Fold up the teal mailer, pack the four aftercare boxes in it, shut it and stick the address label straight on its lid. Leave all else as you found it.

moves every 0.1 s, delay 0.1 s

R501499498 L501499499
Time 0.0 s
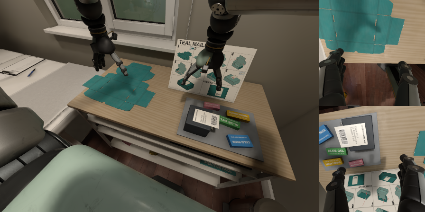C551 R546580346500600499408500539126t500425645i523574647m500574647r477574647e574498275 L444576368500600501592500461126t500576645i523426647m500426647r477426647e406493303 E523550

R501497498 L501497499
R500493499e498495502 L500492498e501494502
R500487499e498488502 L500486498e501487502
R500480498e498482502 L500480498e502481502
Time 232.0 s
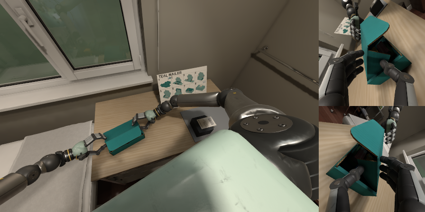C553 R463666335416535460450420533037t500472645i523527647m500526646r477526647e581595330 L416664307574536556508579439040t500529645i523472647m500471647r477472646e365581208 E470552

L496471486479488494500
L507470490476487493500
Ri500496499 L514470494476487493500
L519473498476487494500
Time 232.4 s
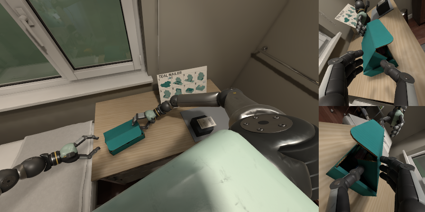C553 R463666335416535460450420533036t500472645i523527647m500526646r477526647e581595331 L413653301569546556527556422041t500530645i523471647m500471647r477471646e363572197 E470552

Rt500501500 L529483508481490495500e498494513
L538494517488494497500e499502528
Ri500496500 L543501521491496497500e501509535
L544501522492496497500e503511536
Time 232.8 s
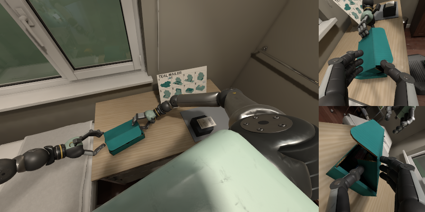C553 R463666335416535460450420533036t500472645i523526646m500526646r477526647e581595331 L424646305564556552542531415041t500530645i523471647m500471647r477471646e362569201 E470552

L542501522493495498500e506512538
L541501521493495498500
Rt500502500 L537502518494496498500
Ri500496499 L531501515495497499500
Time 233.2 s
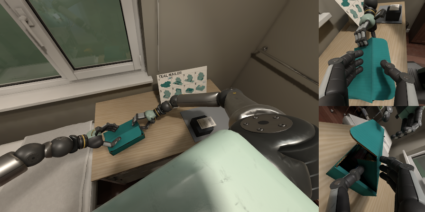C553 R463666335416535460450420533036t500472645i523526647m500526646r477526647e580595330 L445647315563560549550517415041t500530645i523471647m500471647r477471646e365575220 E470552

L517500508
Rt500501500 L505499502499500500500
hold
hold
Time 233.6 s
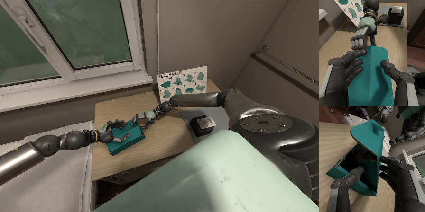C553 R463666335416535460450420533036t500473645i523526647m500526646r477526647e580595330 L451647318563561548552514415041t500530645i523471647m500471647r477471646e366576224 E470552

L500500498
hold
hold
L500500499
Rt500500499
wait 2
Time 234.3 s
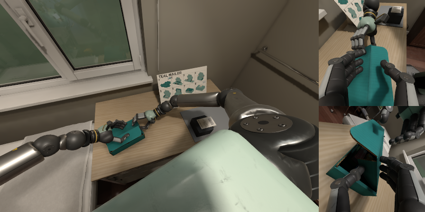C553 R463666335416535460450420533036t500473645i523526647m500526646r477526647e581595330 L451648318563561548551514415041t500530645i523471647m500471647r477471646e366576224 E470552

hold
hold
Rt500500501 L501508499501499500500
L501516499502499501500
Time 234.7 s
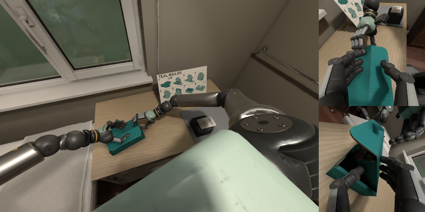C553 R463666335416535460450420533036t500472644i523526647m500526646r477526647e581595330 L451648318563561548551514415041t500530645i523471647m500471647r477471646e366576224 E470552

L501517499
R502499500 L501512499502499501500e502504503
R512497507499500500500 L500507499e501501503
R523496514i500497499 Le501501502
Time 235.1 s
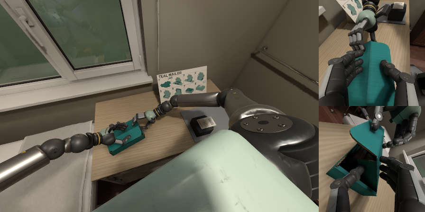C553 R463666335416536460450420533036t500472645i523526647m500526646r477526647e581595330 L451654318561561550552517416041t500530645i523471647m500471647r477471646e368580224 E470552

R525498514504497500500i500500499
R520503508510493501500i500503500
R511508501515489502500i500503501
R505511497519487502500
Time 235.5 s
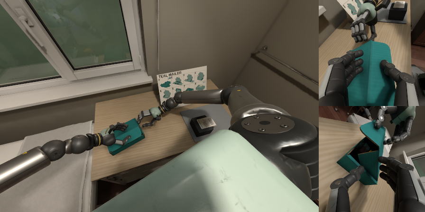C553 R472666340417538458449418526036t500472645i523524646m500526646r477526647e583591331 L451655318561561551553517417041t500530645i523471647m500471647r477471646e367580224 E470552

R501511494521487502500
R502513493521487502500e491492508
R501515492519488503500e489494508 Lr500500501
R499517493517489503500e488499505
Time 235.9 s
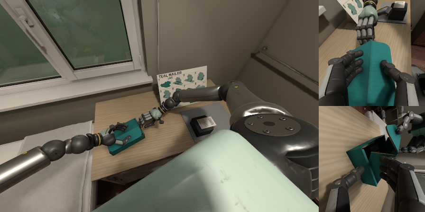C553 R474672339424548456451413491036t500472645i523526647m500526646r477526647e581588335 L451655318561561551553517417041t500530645i523471647m500471647r477471646e368580224 E470552

R498519494510493501500
R498520496504498500500
R499518497 Lr500501500
R500514499
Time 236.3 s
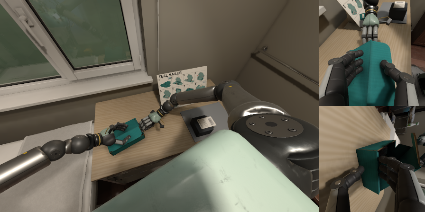C553 R474680337428553456455415472036t500472645i523526647m500526646r477526647e576589336 L451655318561561551553517417041t500530645i523471647m500471647r477471647e368580224 E470552

R500511498 L501500499
Rm500495500r500495500 Lr500501499
R499508497i500492499m500492499r500493499
R499508497i500490499m500491500r500491499 Lr500502499
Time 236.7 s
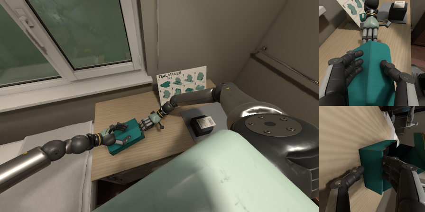C553 R473682338426551456457414472042t500472645i523532647m500532647r477532647e574591336 L451655319561561551553517417041t500530645i523471647m500471647r477470647e367580225 E470552

Ri500489499m500490499r500490499 L499501500501500501500
Ri500488499m500489499r500489499 L497505503507500505500
Ri500487499m500488499r500488499 L496510506513500508500r500502500
Ri500487498m500487498r500488498 L494511508516500510500
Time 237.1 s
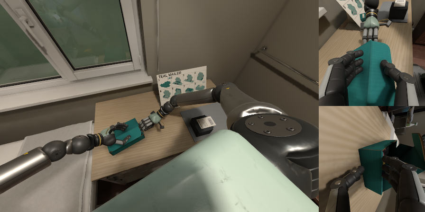C553 R473682338426551456458414472042t500472645i523532647m500531647r477531647e574591336 L450656319559560553552523417042t500531645i523471647m500471647r477471646e367581224 E470552

Ri500486498m500487498r500488498 L493511510518500511500
Ri500486498m500487498r500488498 L495511506518500511500t500498499
Ri500486498m500487498r500487498 L498513501518500511500r500499500
Ri500485498m500487498 L502515496518499511500t500497499e507520491
